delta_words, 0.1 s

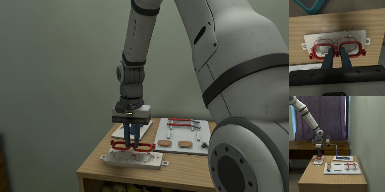R -40 348 683, 0 100 -2, -98 0 19, 18. Base. Camera 1310, 0 27 96, 100 0 0

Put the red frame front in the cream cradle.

R right 2 down 2 near 1 close 6 B500500500
